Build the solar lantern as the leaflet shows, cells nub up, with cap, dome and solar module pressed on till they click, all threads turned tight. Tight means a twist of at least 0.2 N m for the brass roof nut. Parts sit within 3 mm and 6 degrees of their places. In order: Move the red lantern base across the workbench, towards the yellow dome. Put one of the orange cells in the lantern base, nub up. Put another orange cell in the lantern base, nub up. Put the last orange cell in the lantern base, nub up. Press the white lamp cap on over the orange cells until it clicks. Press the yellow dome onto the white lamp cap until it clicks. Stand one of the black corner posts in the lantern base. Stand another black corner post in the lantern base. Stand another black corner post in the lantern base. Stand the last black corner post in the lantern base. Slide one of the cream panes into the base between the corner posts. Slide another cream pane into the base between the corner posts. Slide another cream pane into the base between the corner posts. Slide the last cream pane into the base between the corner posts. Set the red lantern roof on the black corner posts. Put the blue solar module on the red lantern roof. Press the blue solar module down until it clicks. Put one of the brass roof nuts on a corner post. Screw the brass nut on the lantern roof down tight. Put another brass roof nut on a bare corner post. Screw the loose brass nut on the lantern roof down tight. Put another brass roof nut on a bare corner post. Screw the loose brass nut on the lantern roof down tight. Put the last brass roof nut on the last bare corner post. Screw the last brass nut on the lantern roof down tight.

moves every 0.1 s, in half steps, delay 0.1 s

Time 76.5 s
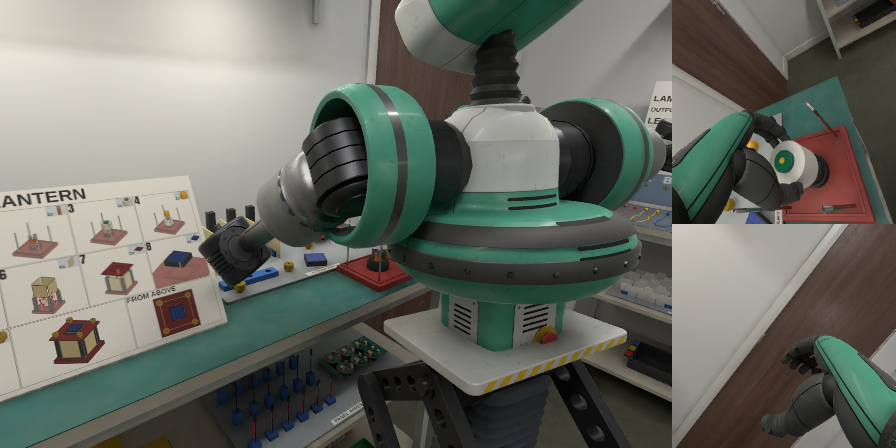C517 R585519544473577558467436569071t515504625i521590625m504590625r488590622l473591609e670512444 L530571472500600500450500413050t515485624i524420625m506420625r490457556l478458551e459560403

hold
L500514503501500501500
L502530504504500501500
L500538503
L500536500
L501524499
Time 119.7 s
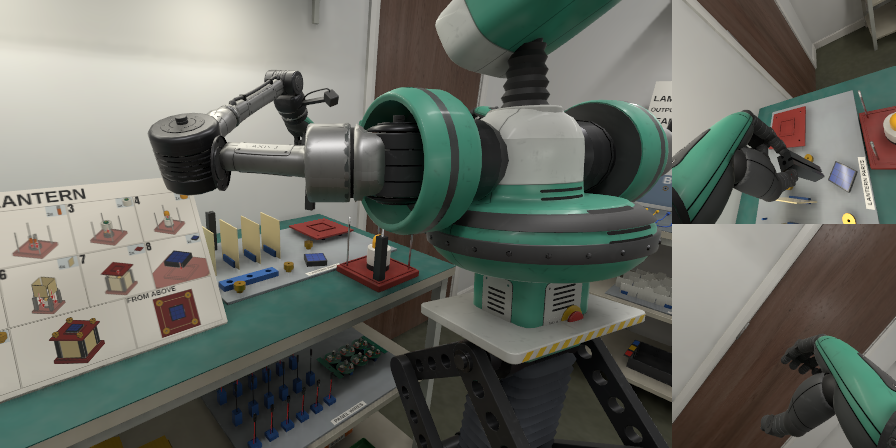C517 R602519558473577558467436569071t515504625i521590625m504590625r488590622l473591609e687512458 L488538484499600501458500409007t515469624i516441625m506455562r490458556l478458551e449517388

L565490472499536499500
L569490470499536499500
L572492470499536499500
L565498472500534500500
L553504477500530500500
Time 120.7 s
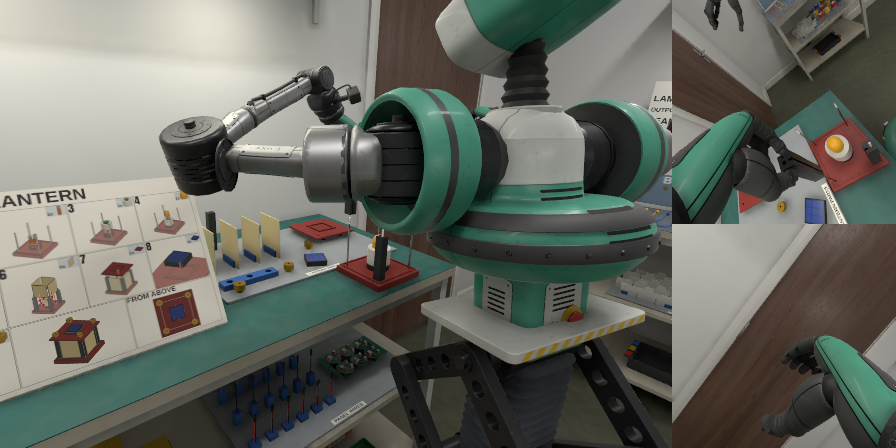C517 R602519558473577558467436569071t515504625i521590625m504590625r488590622l473591609e687512458 L511537474500600500424499435007t515469624i516441625m506455562r490458556l478458551e450519394

hold
L500500500
L500508506497498500500
L501514511496498499500
L500510508
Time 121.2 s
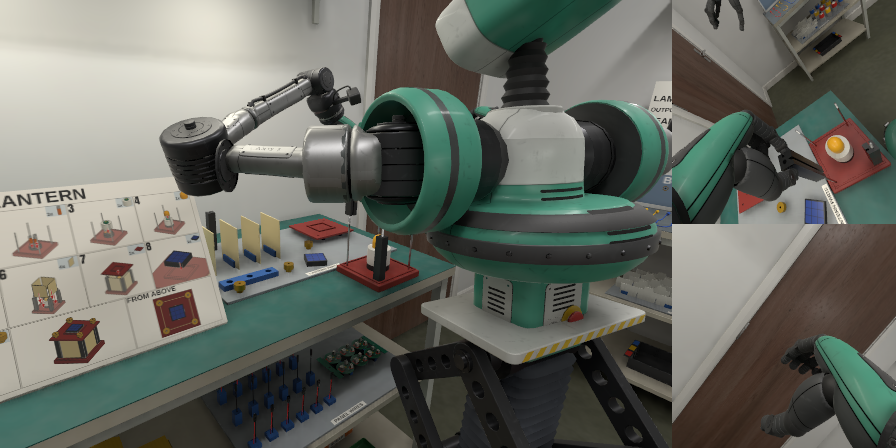C517 R603519558473577558467436569071t515504625i521590625m504590625r488590622l473591609e687512458 L511538475500600499424499435006t516469624i518440626m506455562r490457556l478458551e450519394

hold
hold
hold
L499498499503496497500
L496498499505492497500
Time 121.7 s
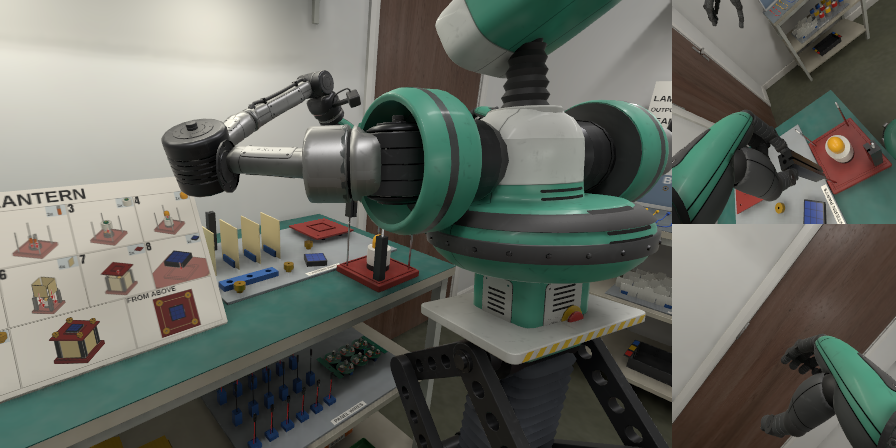C517 R603519558473577558467436569071t515504625i521590625m504590625r488590622l473591609e687512458 L511538476501600499425500434006t516469624i518440626m506455562r490457556l478458551e450520395

Le498492487
hold
Lt506473489i503526488
hold
L500500500
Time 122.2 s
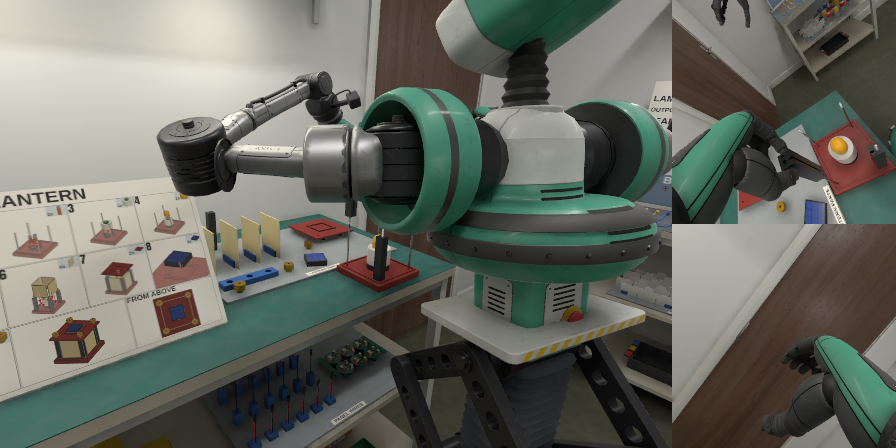C517 R603519558473577558467436569071t515504625i521590625m504590625r488590622l473591609e687512458 L511538476502600501426502432006t518469624i516440625m506455562r490457556l478458551e449519393

hold
L500500500500504500500t500473489
L501500501500514500500
L501500501500522500500
L501500499500524500500
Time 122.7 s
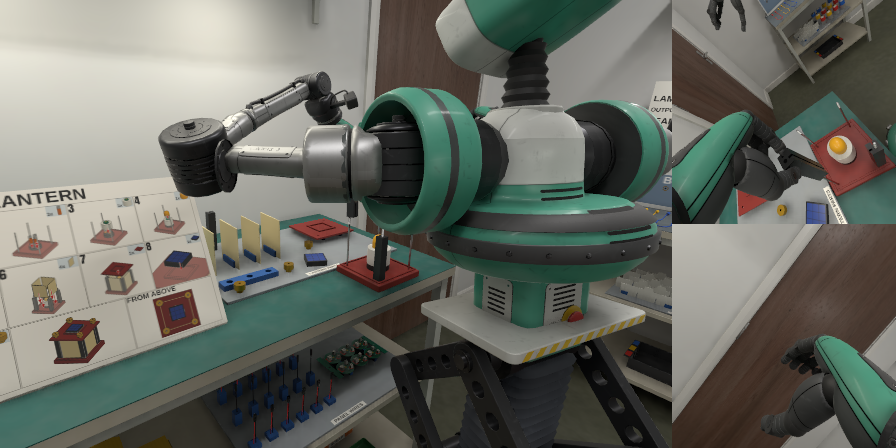C517 R603519558473577558467436569071t515504625i521590625m504590625r488590622l473591609e687512458 L511539476502600501421502439006t520468624i516440625m506455562r490457556l478458551e450519394

L500498500500520500500
Lt499473489
hold
hold
L501498499501504501500
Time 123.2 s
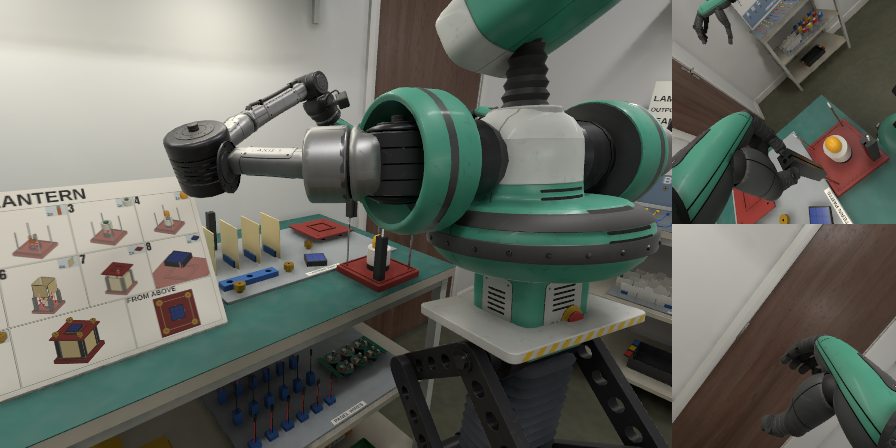C517 R602519558473577558467436569071t515504625i521590625m504590625r488590622l473591609e687512458 L511539476502600500416502446006t518468624i515440625m506455562r490457556l478458551e450520396

L501498499504512504500
L500500500504512504500
L500506500503506503500t499474489i505527488
L500508500
L500508497
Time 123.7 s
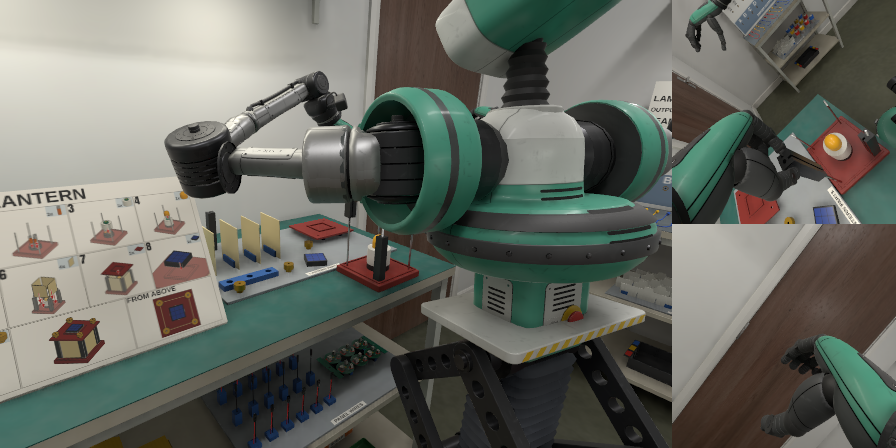C517 R603519558473577558467436569071t515504625i521590625m504590625r488590622l473591609e687512458 L511539476500600503412501452006t517468624i516440625m506455562r490457556l478458551e450520397

L500498500
hold
L500494500
hold
hold
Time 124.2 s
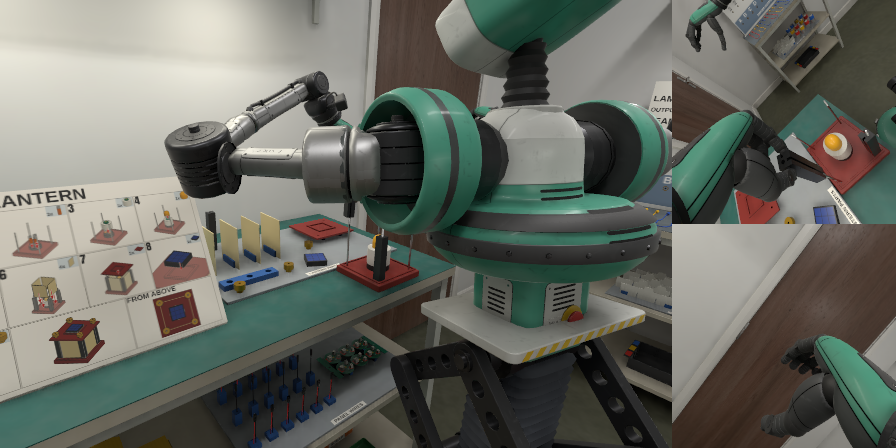C517 R603519558473577558467436569071t515504625i521590625m504590625r488590622l473591609e687512458 L511539476500600503412501452006t514468623i517440626m506455562r490457556l478458551e450520397

hold
L500496500t505474490
L500494500
hold
hold
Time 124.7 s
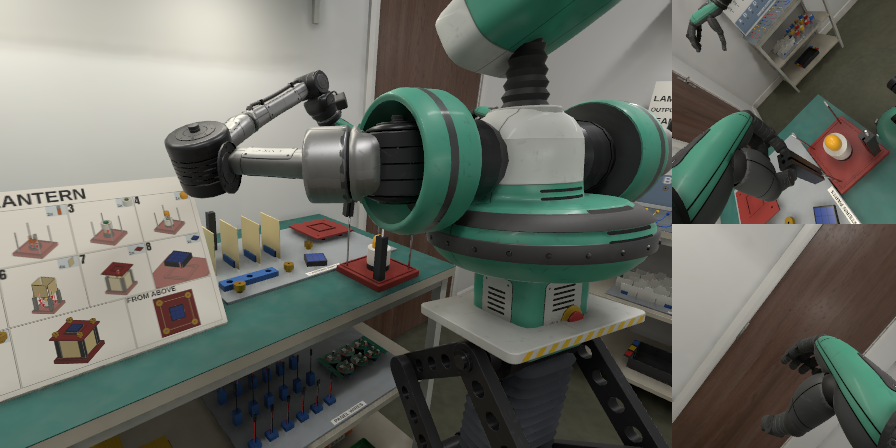C517 R602519558473577558467436569071t515504625i521590625m504590625r488590622l473591609e687512458 L511539476500600503412501452006t514468624i517440626m506455562r490457556l478458551e450520397

hold
L500498497500486497500
L500498497498472493500
L500498497498464493500
L500500497498466493500t506474490
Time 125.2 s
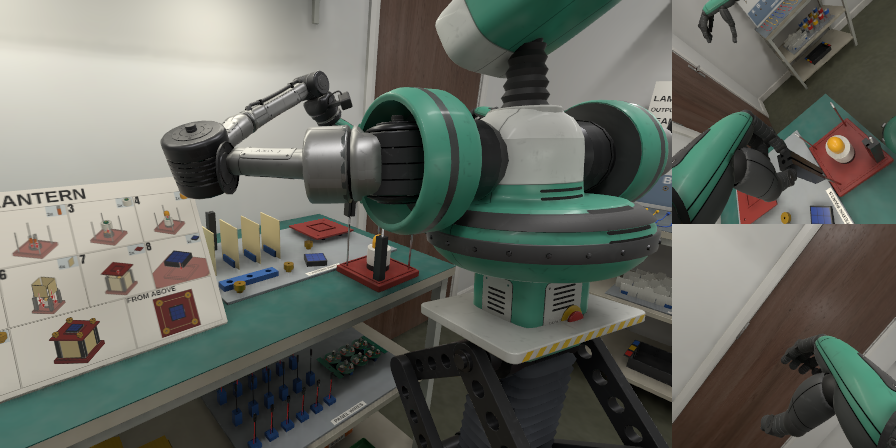C517 R602519558473577558467436569071t515504625i521590625m504590625r488590622l473591609e687512458 L511538476503600502421504438006t514468624i517440626m506455562r490457556l478458551e450520393

L500500497498480496500
hold
L500500500500498500500
hold
hold
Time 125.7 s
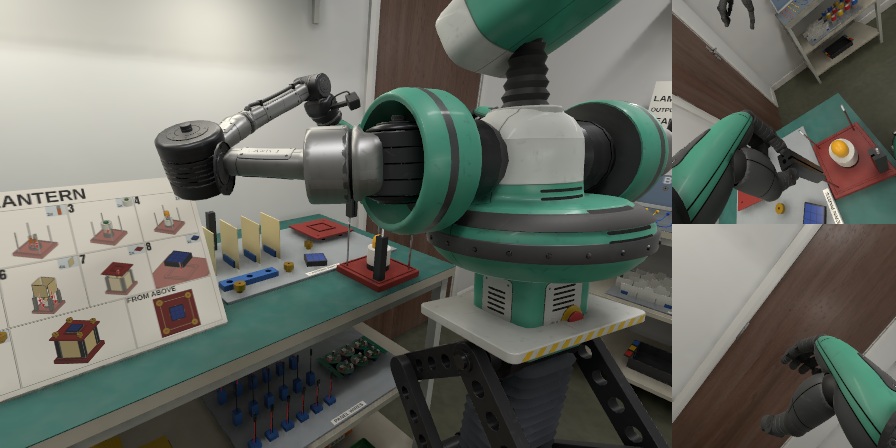C517 R603519558473577558467436569071t515504625i521590625m504590625r488590622l473591609e687512458 L511539475505600502428505431006t516468624i517440626m506455562r490457556l478458551e449520391

L500498500501510501500
L499498501501518501500
L499498501501514501500
hold
hold
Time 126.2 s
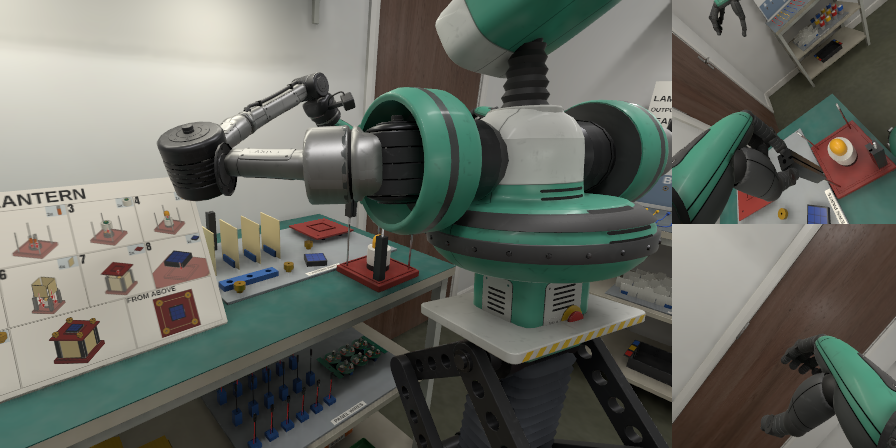C517 R602519558473577558467436569071t515504625i521590625m504590625r488590622l473591609e687512458 L511538476504600503422505437006t516468624i517440626m506455562r490457556l478458551e449520393

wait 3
L501502499
L501504499
L500508497
L499508499
L500508500
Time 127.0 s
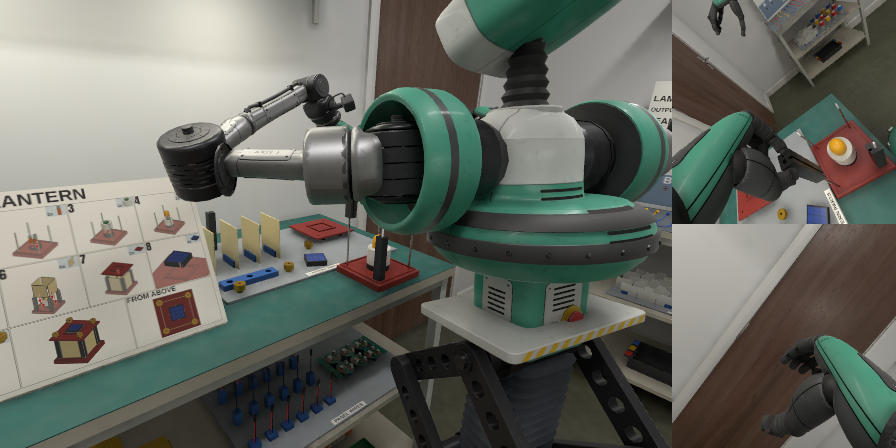C517 R603519558473577558467436569071t515504625i521590625m504590625r488590622l473591609e687512458 L511540475504600503422505437006t516468624i517440626m506455562r490457556l478458551e449521392

L500508500
L500506500
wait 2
L501500499
hold
L500514500
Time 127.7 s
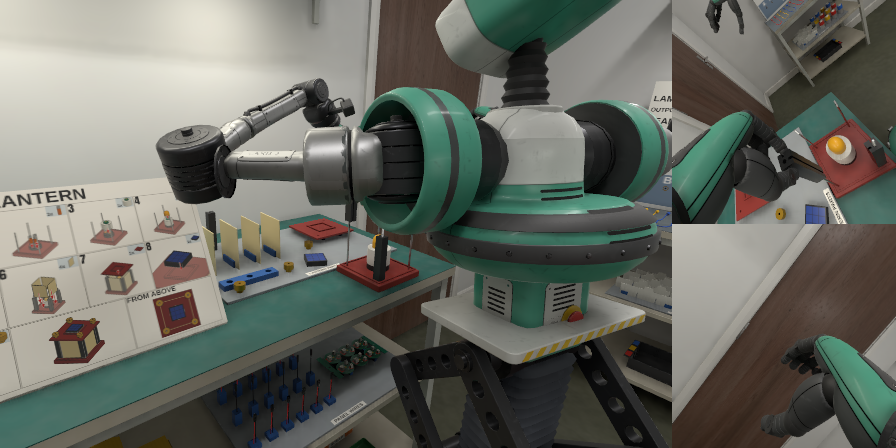C517 R602519558473577558467436569071t515504625i521590625m504590625r488590622l473591609e687512458 L511541475504600503422505437006t516468624i517440626m506455562r490457556l478458551e449521392

L500540500
L500560500
L500566500e499514483
L500566500500498500500
L501564499
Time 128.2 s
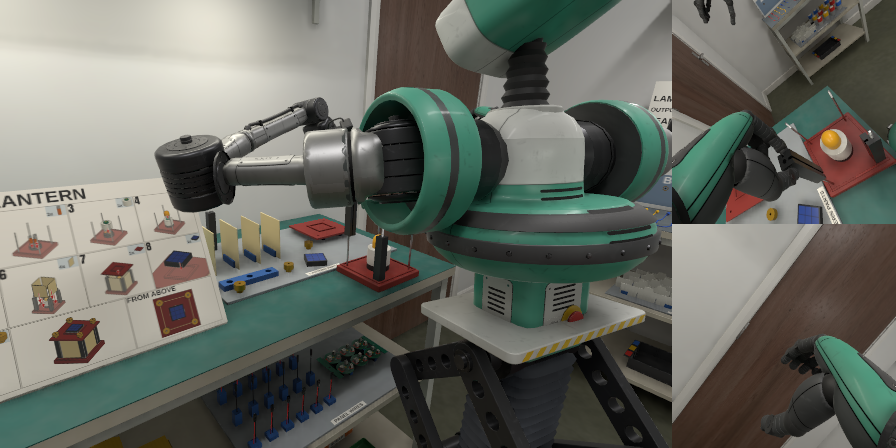C517 R602519558473577558467436569071t515504625i521590625m504590625r488590622l473591609e687511458 L511554476504600502422505437006t516468624i517440626m506455562r490457556l478458551e449525389

L500566497
L499566499501500499500
L499552499
L500524500
hold
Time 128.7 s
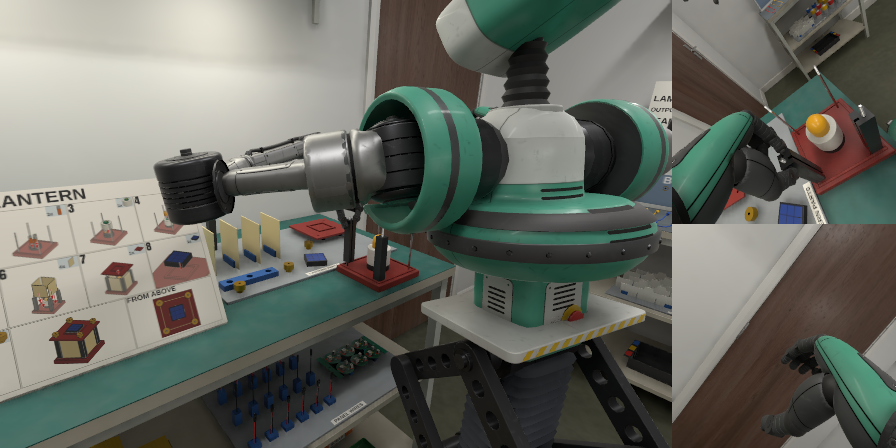C517 R603519558473577558467436569071t515504625i521590625m504590625r488590622l473591609e687511458 L511569476505600503423506437006t516468624i517440626m506455562r490457556l478458551e450529386

L501498499
hold
L501500499
L504502498
L504506498
L504510498
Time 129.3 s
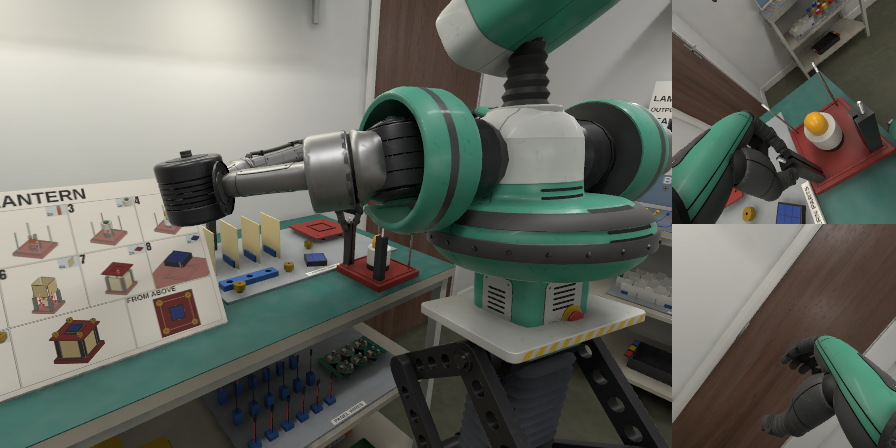C517 R602519558473577558467436569071t515504625i521590625m504590625r488590622l473591609e687511458 L511570476505600503423506437006t516468624i517440626m506455562r490457556l478458551e450530386

L501510499
L496506499499500501500
hold
hold
hold
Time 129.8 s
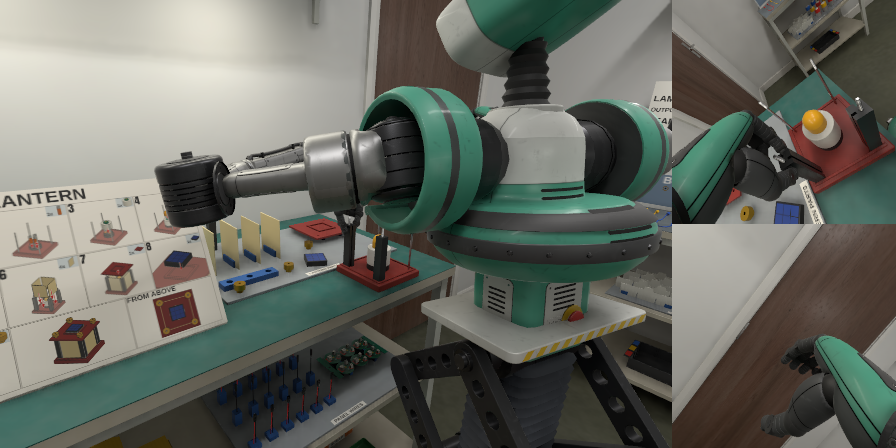C517 R603519558473577558467436569071t515504625i521590625m504590625r488590622l473591609e687511458 L511571476504600503423505437006t516468624i516440626m506455562r490457556l478458551e450530387

L500500500
hold
hold
hold
L500498500
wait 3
Lt503475490i504526488
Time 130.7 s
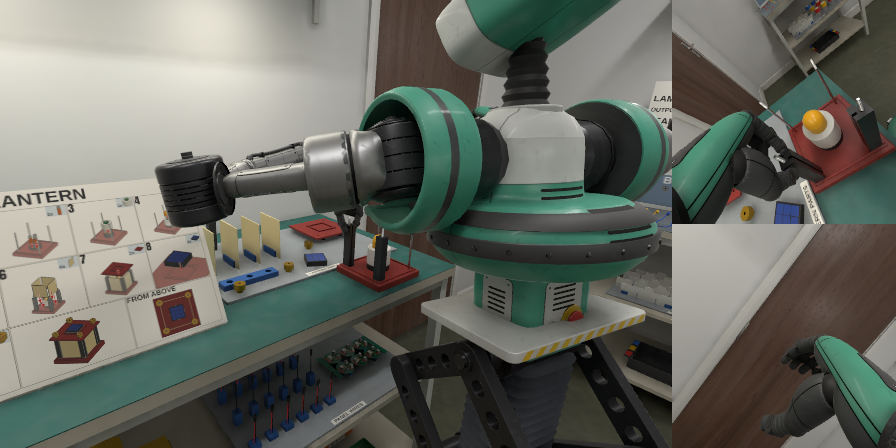C517 R602519558473577558467436569071t515504625i521590625m504590625r488590622l473591609e687511458 L511571476504600502423505437006t516468624i517440626m506455562r490457556l478458551e450530387

L500500500t501488496i501513495
Lt500501500i501500500
Li501499500
Lt500501500i501499500
Lt500501500i500498500
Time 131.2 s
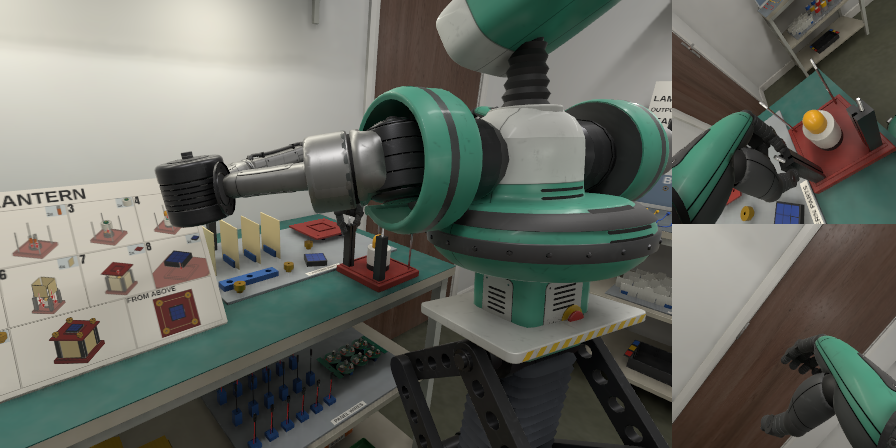C517 R602519558473577558467436569071t515504625i521590625m504590625r488590622l473591609e687511458 L511571476504600502423505437010t516471624i517437626m506455562r490457556l478458551e450530387

Lt500503500i500497500
Lt499507500i499492499m500501505r500500503l500501501
Lt499506500i499494499m500501506r500501504l501502505
Lt499503500m500500506r500502507l500502504
Li499500500m500500506l501501506
Lt500499500m500501505r500500503
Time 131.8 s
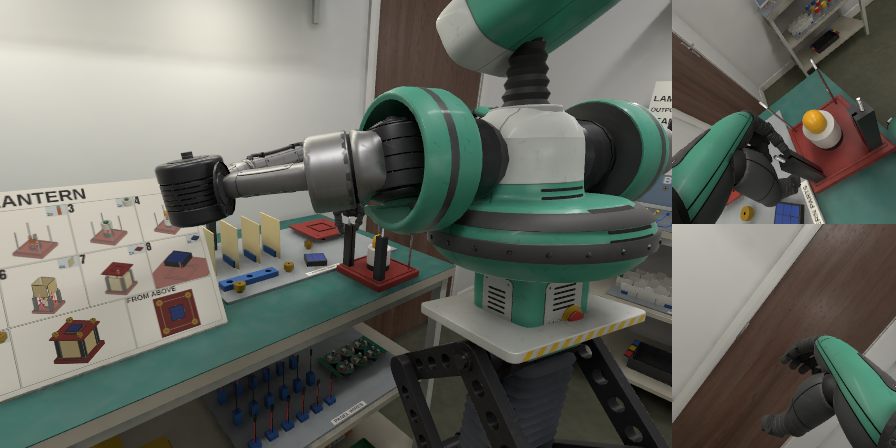C517 R603519558473577558467436569071t515504625i521590625m504590625r488590622l473591609e687511458 L511571476504600502423505437019t515477624i516430625m506455569r490459562l478460555e450530387

Lm500501504r500500502l501501504
Lr500500502l500500502
Lm500500502
Lt500501500i500499500r500501501
L499472499r500501501
L496430499
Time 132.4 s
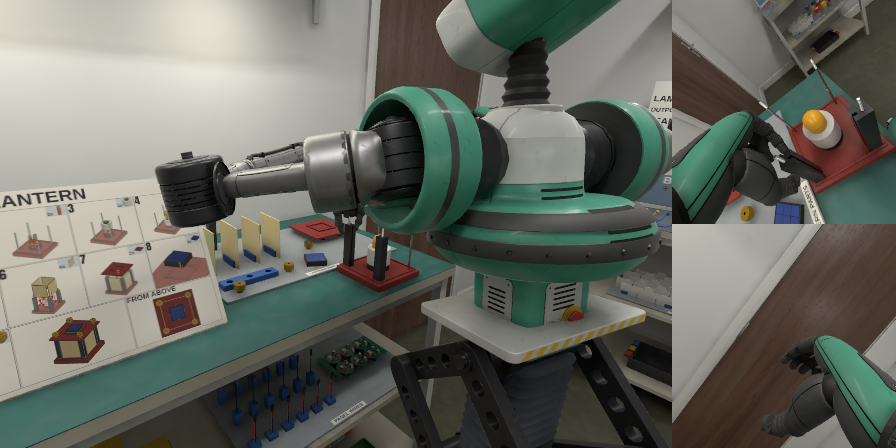C517 R602519558473577558467436569071t515504625i521590625m504590625r488590622l473591609e687511458 L511571476504600502423505437018t515476624i515430625m507457574r490459566l478461559e450530387

L482426502501492501500
L459456509499478501500
L437486516499468501500
L426500520500464500500
L422504519500464500500
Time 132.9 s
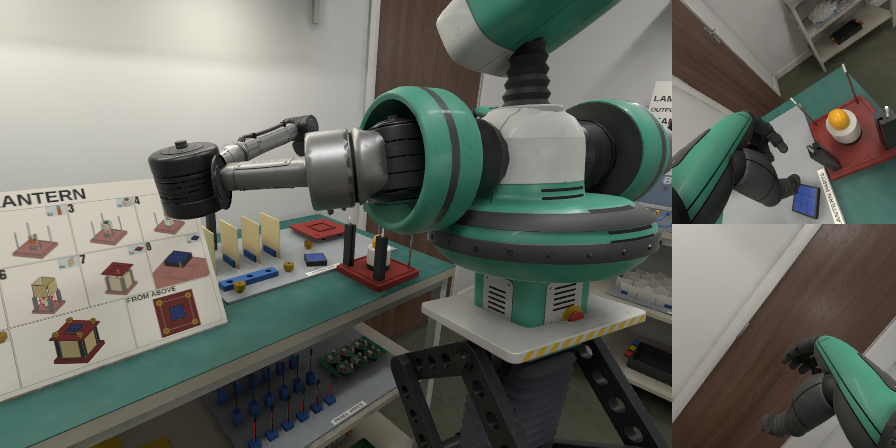C517 R602519558473577558467436569071t515504625i521590625m504590625r488590622l473591609e687511458 L499560479503600503437504423019t515477624i515430625m507457574r490460566l479461559e449526383

L425504519499464501500
L425502519499464501500
L425502519499464501500
L423504520500462500500
L426504520501462501500
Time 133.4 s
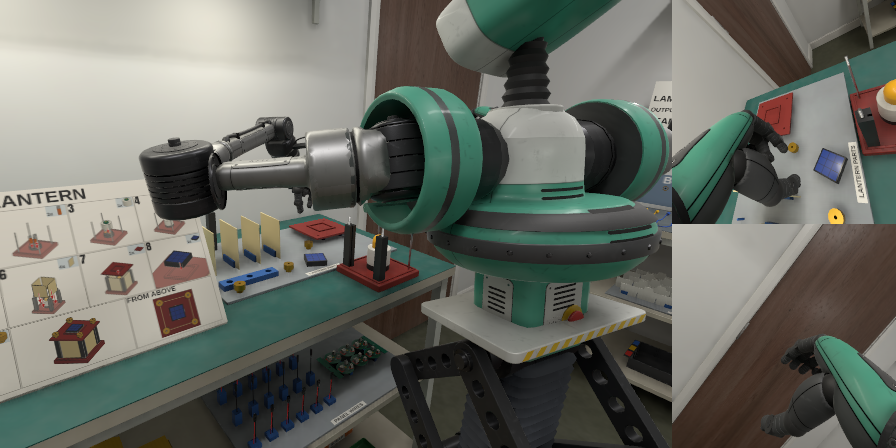C517 R603519558473577558467436569071t515504625i521590625m504590625r488590622l473591609e687511458 L481560483502600502462503407019t515477624i515430625m507457574r490460566l479461559e449525380

L426504520500464503500e499492499
L426502520499464501500
L425502519499464501500
L425502519499464501500
L425502519499462501500
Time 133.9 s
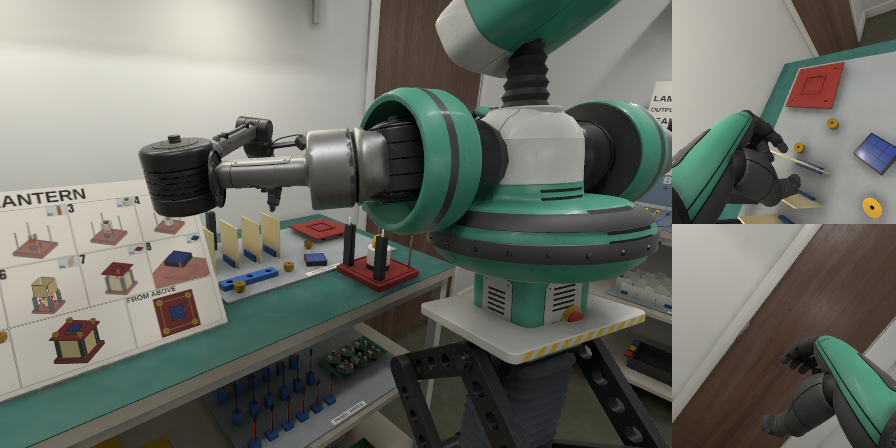C517 R603519558473577558467436569071t515504625i521590625m504590625r488590622l473591609e687512458 L461562489500600502495502400019t515477624i515430625m507457574r490460566l479461559e448524380

L426504520500462500500
L426504520500464500500
L426504520499464501500
L426502520499464501500
L426504520499464501500
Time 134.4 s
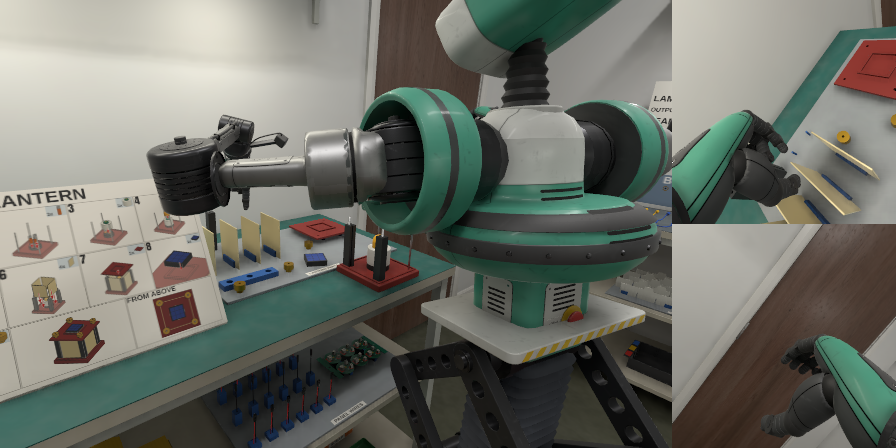C517 R603519558473577558467436569071t515504625i521590625m504590625r488590622l473591609e687512458 L440563495500600501532501405019t515477624i515430625m507457574r490460566l479461559e449525386

L426504520500462503500
L426504520499462501500
L425502519500464500500e508494539
L426502520500464500500e511494542
L444502515500472503500e509494535
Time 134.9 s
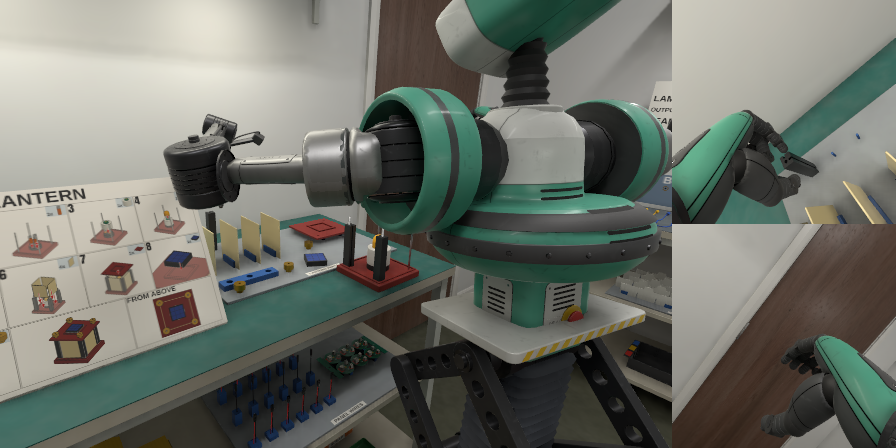C517 R602519558473577558467436569071t515504625i521590625m504590625r488590622l473591609e687511458 L420563500501600500561500421019t515477624i515430625m507457574r490460566l479461559e451524397

hold
hold
L501498499500500500500
hold
hold
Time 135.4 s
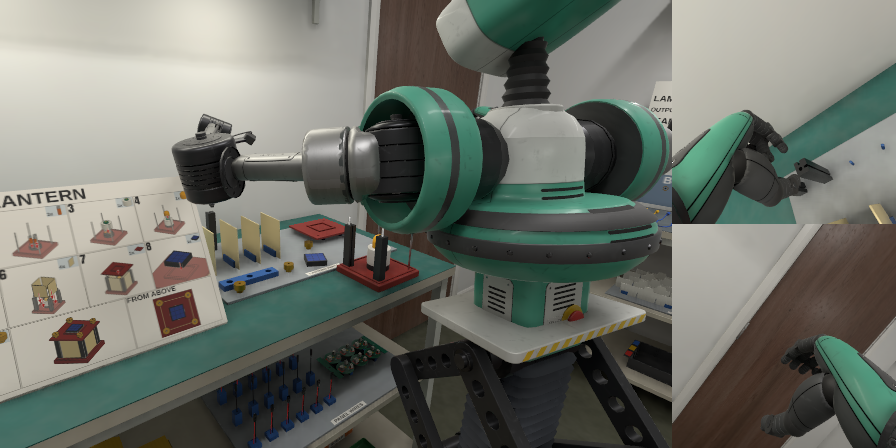C517 R603519558473577558467436569071t515504625i521590625m504590625r488590622l473591609e687511458 L416564501500600500566500425019t515477624i515430625m507457574r490460566l479461559e451524399

L501510501
L503528497500502500500
L504546496
L500554497500502500500
L500542500
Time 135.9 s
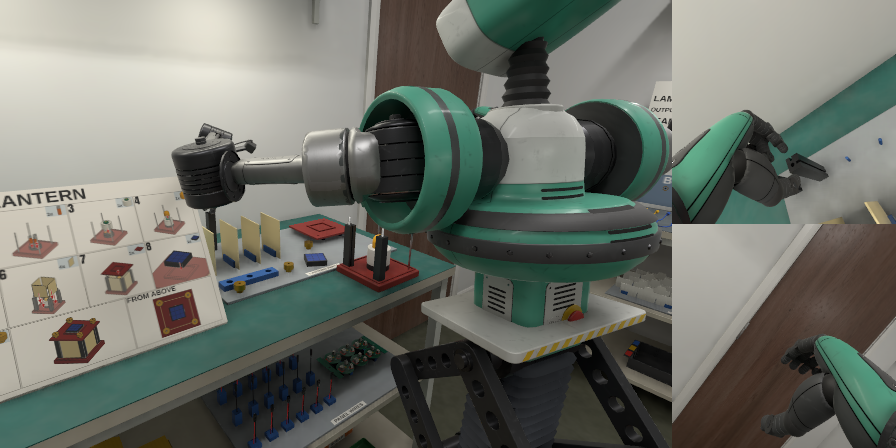C517 R602519558473577558467436569071t515504625i521590625m504590625r488590622l473591609e687511458 L417572501500600500565500424019t515477624i515430625m507457574r490460566l479461559e451527398

L500520500
hold
hold
Lt500496500i500504500
hold
Li500504500
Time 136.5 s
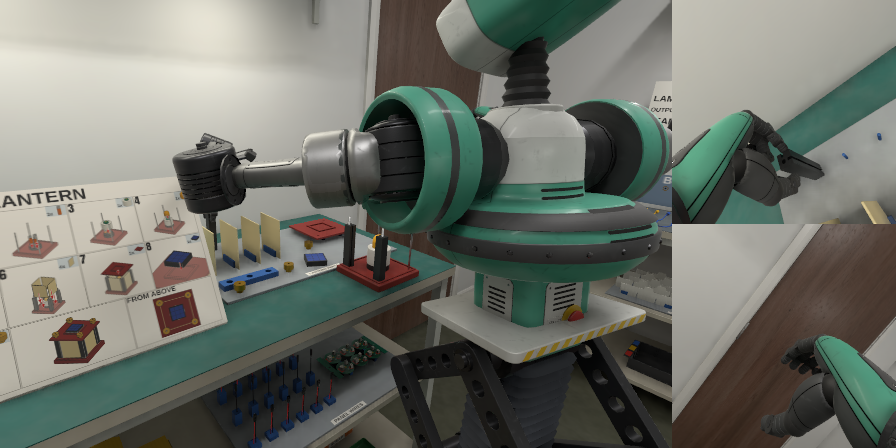C517 R602519558473577558467436569071t515504625i521590625m504590625r488590622l473591609e687511458 L417575501500600500565500424015t515474624i515432625m507457574r490460566l479461559e452528398

Lt500497500i500504500
Lt500497500i500504500
Li500504500
Lt499497500i500504500
Lt499497500i500505500
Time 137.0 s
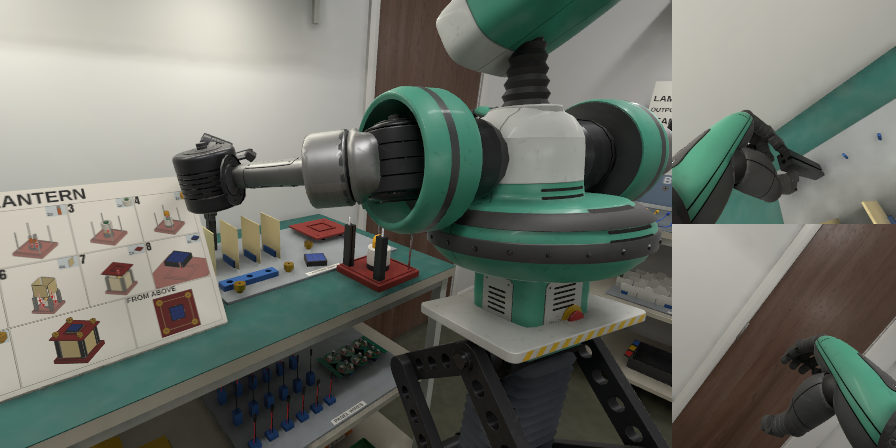C517 R602519558473577558467436569071t515504625i521590625m504590625r488590622l473591609e687511458 L417575501500600500565500424009t515471624i515437625m507457574r490460566l479461559e452528398

Lt500501500i500501500
Lt501490497i502511496m500500498r500500499l500500499
Lt503480493i504520492m500500497r500500497l500500497
Lt503472489i505525488m500500497l501500497
Li504524489m500500497r500500497
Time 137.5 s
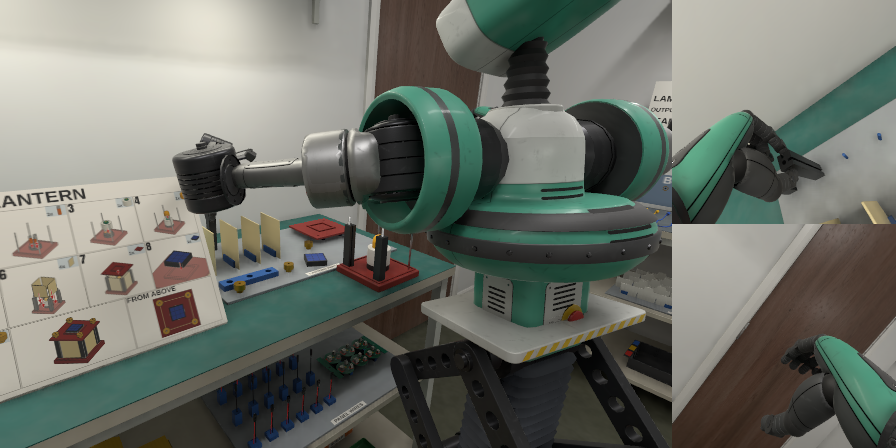C517 R602519558473577558467436569071t515504625i521590625m504590625r488590622l473591609e687511458 L417575501500600500565500424006t515469624i517440625m507456572r490460564l478460557e452528398

Lm500500497r500500497l501499498
Lm500500497l500500498
Lm500500497r500500497l500500498
Lm500500497r500500497l500500498
L504472498
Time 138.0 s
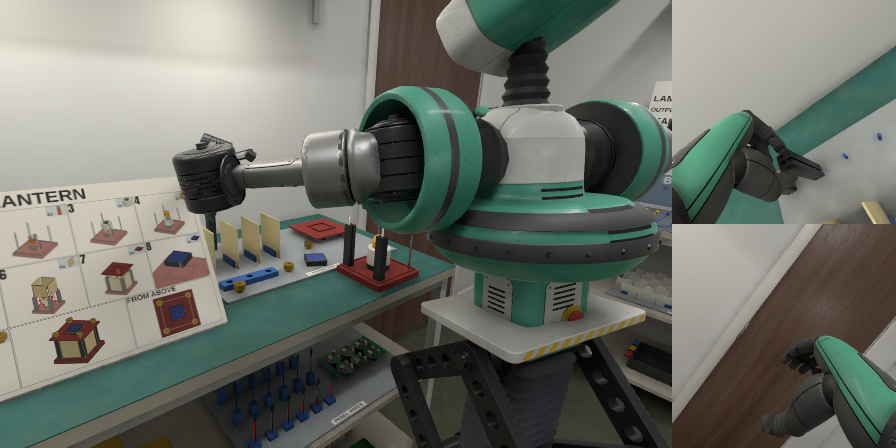C517 R602519558473577558467436569071t515504625i521590625m504590625r488590622l473591609e687511458 L417575501500600500565500424006t515469624i516440625m507456567r490460560l479460554e452528398

L508432497t504474490m500500497r500499498l500499498
L524406492500498500500
L543404485500496500500
L557408481500494500500m500499498r499499499l500499499
L564408479500494500500e494466489
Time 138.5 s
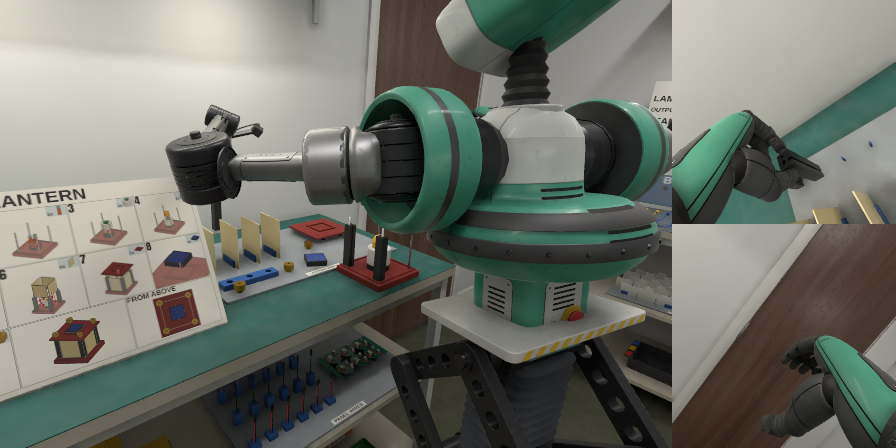C517 R603519558473577558467436569071t515504625i521590625m504590625r488590622l473591609e687511458 L425554498499600501567501426006t515469624i516440625m507456564r490459557l478459552e450522395

L571424477499494499500
L579452474499492499500t504473489r500499499
L588474471499492499500
L597480469499492499500
L604482467499490499500
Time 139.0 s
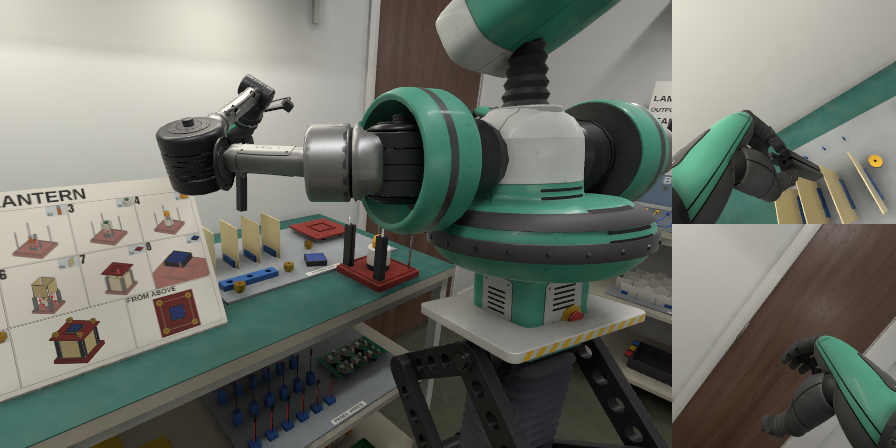C517 R602519558473577558467436569071t515504625i521590625m504590625r488590622l473591609e687512458 L446542491499600501572501431006t515469624i516440625m507455563r490458556l478458551e449518391

L604484467499490499500
L602486467497490497500
L602484467497490497500e504488522
L602484467499490499500
L602484467499490499500
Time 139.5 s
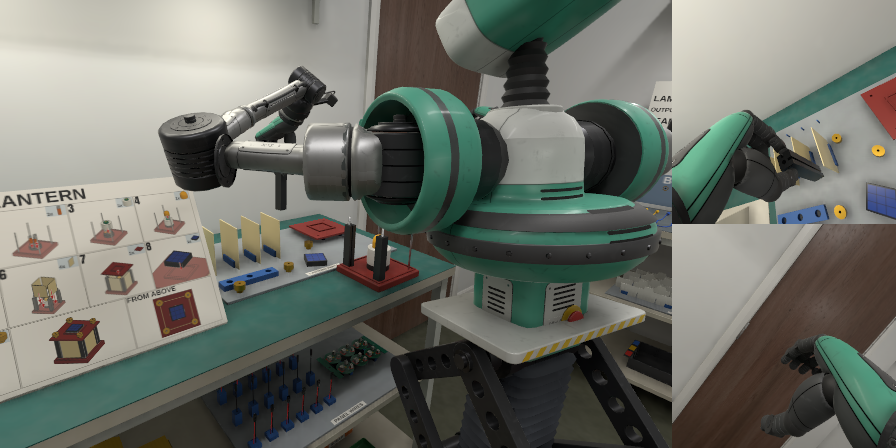C517 R602519558473577558467436569071t515504625i521590625m504590625r488590622l473591609e687512458 L470538483500600501578501437006t515469624i516440625m507455563r490458556l478458551e450517394

L604484467499492499500e512470540
L604482467499492499500e515448540
L576486474497492500500e513448530
L538494488
hold
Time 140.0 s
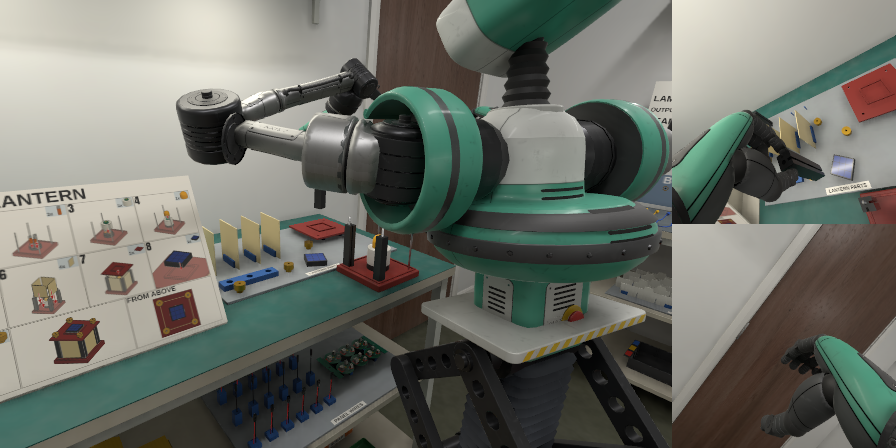C517 R603519558473577558467436569071t515504625i521590625m504590625r488590622l473591609e687512458 L493534475499600501582501443006t515469624i516440625m507455563r490458556l478458551e453507403

hold
hold
hold
B499499499
B494496493
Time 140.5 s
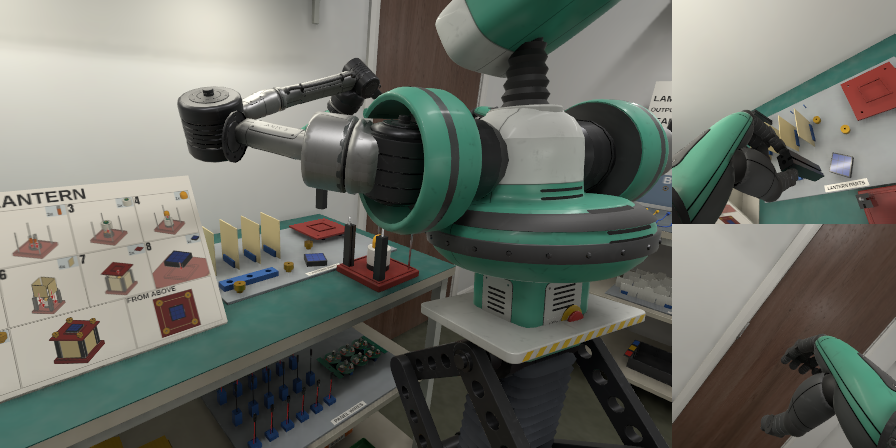C517 R603519558473577558467436569071t515504625i521590625m504590625r488590622l473591609e687512458 L493534475499600500582501443006t515469624i516440625m507455563r490458556l478458551e453507403

B485490483
B476484472
B468479463
B462476457
B459474454
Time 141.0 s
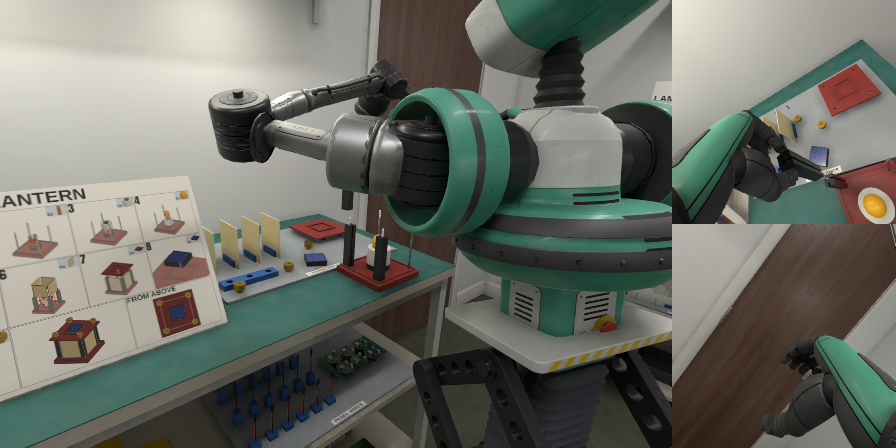C517 R629519548479577560474436572071t515504625i521590625m504590625r488590622l473591609e701512444 L512534475500600500577500436006t515469624i516440625m507455563r490458556l478458551e464507407

B459474453
B462476456
B467480463
B475484472
B485490483
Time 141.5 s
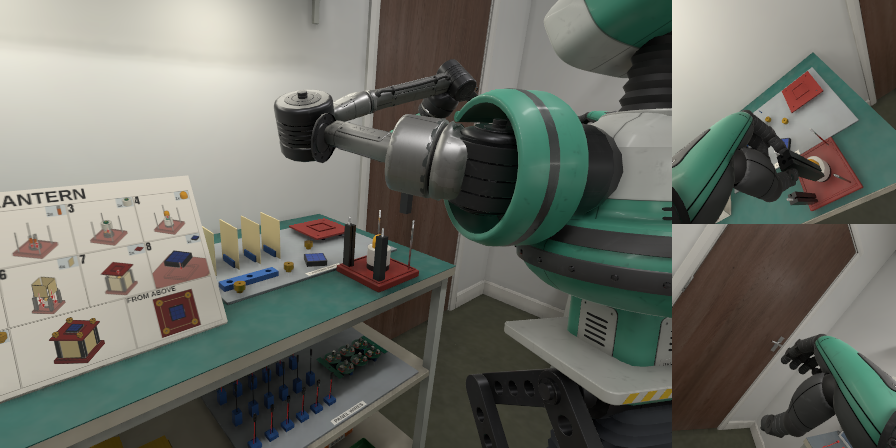C517 R674519523488576563486435575071t515504625i521590625m504590625r488590622l473591609e730511405 L547534470499600501565501424006t515469624i516440625m507455563r490458556l478458551e490507411

hold
L492504507499500497500t505473489i504523490r500499499
hold
hold
hold
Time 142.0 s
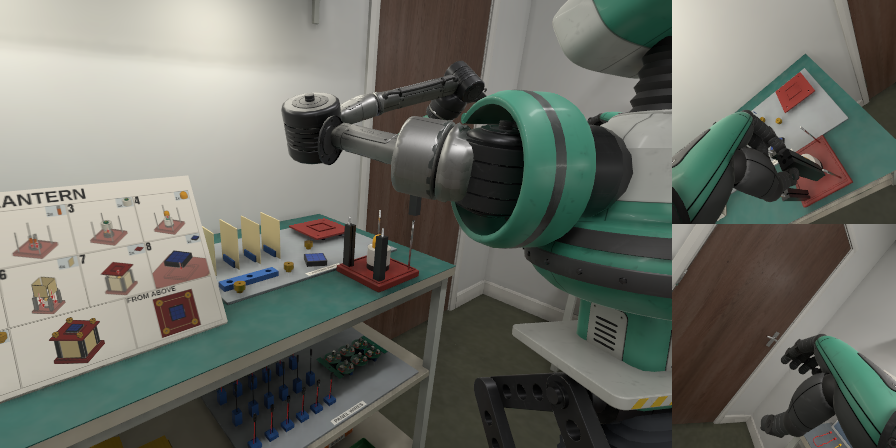C517 R676519522489577563486436576071t515504625i521590625m504590625r488590622l473591609e732512403 L548535470500600500564500424006t518468624i516440625m507455563r490457556l478458551e491508411

hold
hold
hold
L498516513502514501500e493496487
L499528520503526504500t501474490i504524490e487498480
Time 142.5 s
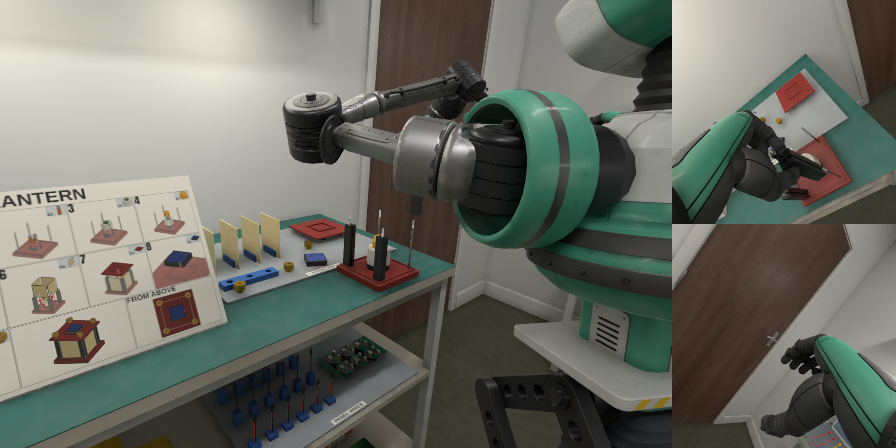C517 R676519522489577563487436575071t515504625i521590625m504590625r488590622l473591609e732511403 L549536471500600500562500421006t518468624i516440625m507455563r490457556l478458551e491507410

L499520515503520504500e488496483
Le495498493
Li500526488
hold
Lt508476490
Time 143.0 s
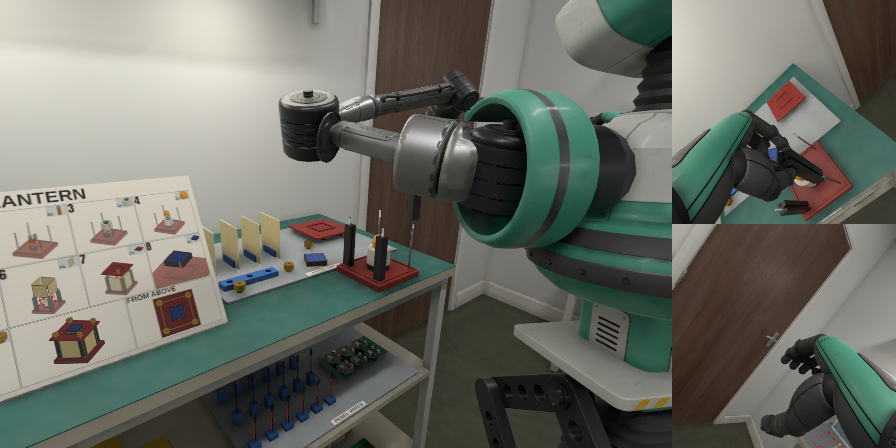C517 R676519522489577563487436575071t515504625i521590625m504590625r488590622l473591609e732511403 L549538473498600502554502416005t513467623i517439625m507455563r490457556l478458551e490507408

L499500497502486501500
L501500498504472500500e513488518
L503498499506466501500e517476520
L504498497505464503500e522468522
L502498496504464502500t500475490i505525489e521464520
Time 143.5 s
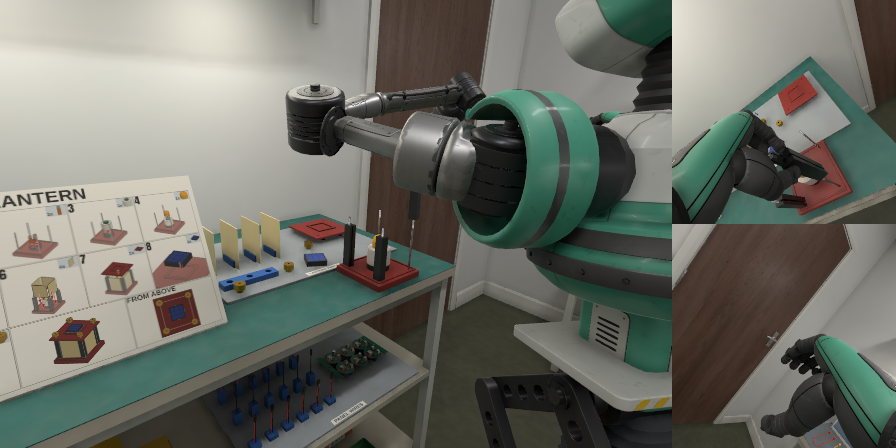C517 R676519522489577563487436575071t515504625i521590625m504590625r488590622l473591609e732512403 L549538473497600505572506431006t520468624i515439625m507455563r490457556l478458551e493503412

L502498496504466502500
L501498498504478502500e515480510
hold
hold
hold
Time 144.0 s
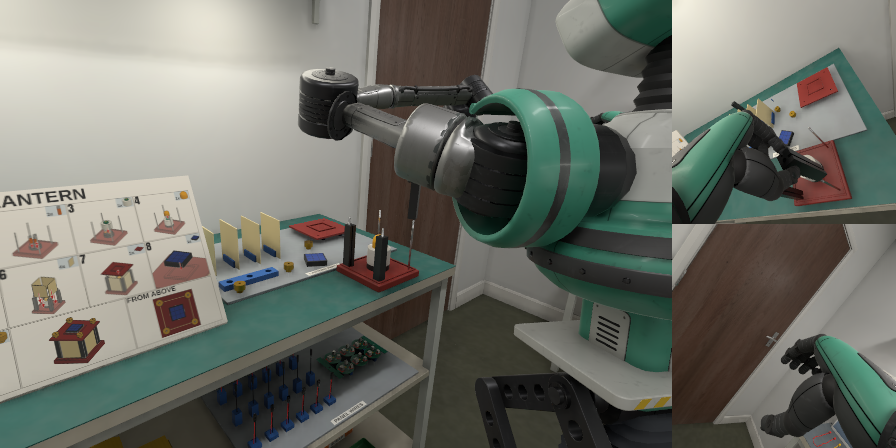C517 R676519522489577563487436575071t515504625i521590625m504590625r488590622l473591609e732511403 L549538472495600507582508443006t519467624i515439625m507455563r490457556l478458551e496498414

L500498500498512499500t499475490i505526489e493492487
L500498500497524501500e488486479
L498498499497530501500
L498498499497530501500
L498500499496530498500
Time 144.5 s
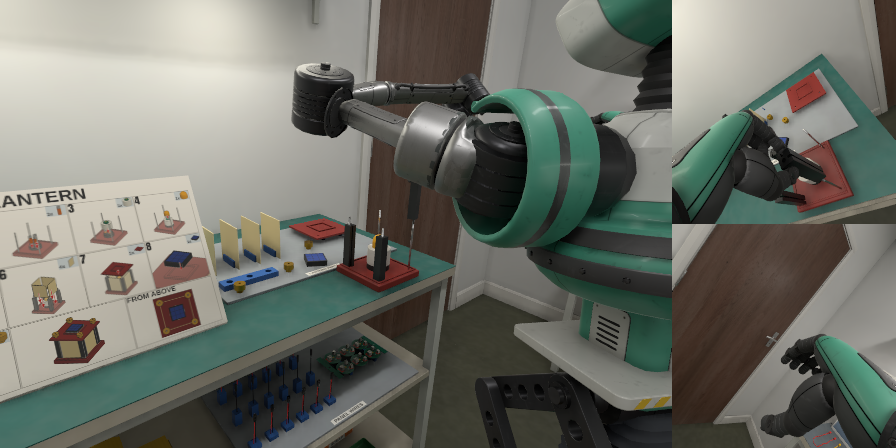C517 R676519522489577563487436575071t515504625i521590625m504590625r488590622l473591609e732511403 L549538472496600505570507428005t517467623i515439625m507455563r490457556l478458551e493497410

L500498500498530499500
L500498500497530501500
L500498500497528501500e487502478
L500498500498518499500
hold
